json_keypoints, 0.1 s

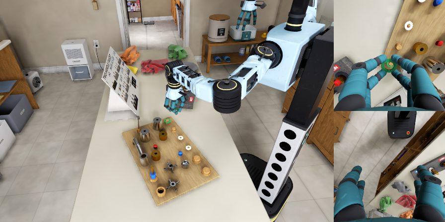R 362 -192 369, 0 0 -100, 0 100 0, 112, tips 19 -66 131, 19 66 131, -19 66 131, -19 -66 131. L 340 448 115, 0 0 -100, -3 100 0, 8, tips 19 11 131, 19 -13 131, -19 -14 130, -19 12 131. Base. Camera -259 1073 767, 58 -55 -61, -71 -70 -4
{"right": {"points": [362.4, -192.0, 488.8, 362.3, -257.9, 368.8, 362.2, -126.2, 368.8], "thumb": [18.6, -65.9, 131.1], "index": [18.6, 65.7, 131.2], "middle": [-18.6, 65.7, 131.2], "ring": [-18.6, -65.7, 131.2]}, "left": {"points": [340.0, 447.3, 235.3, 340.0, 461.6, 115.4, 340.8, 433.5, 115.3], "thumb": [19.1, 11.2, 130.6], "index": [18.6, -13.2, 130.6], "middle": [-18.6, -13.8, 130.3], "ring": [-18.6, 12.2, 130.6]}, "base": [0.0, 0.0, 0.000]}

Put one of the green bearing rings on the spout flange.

{"right": {"points": [363.2, -192.2, 488.5, 363.0, -258.0, 368.5, 362.9, -126.3, 368.5]}, "left": {"points": [377.5, 384.8, 253.5, 377.2, 395.0, 133.5, 378.3, 375.0, 133.5], "thumb": [18.6, 6.6, 128.7], "index": [18.6, -6.6, 128.6], "middle": [-18.6, -7.4, 128.2], "ring": [-18.6, 5.6, 128.3]}, "base": [0.0, -0.1, 0.000]}
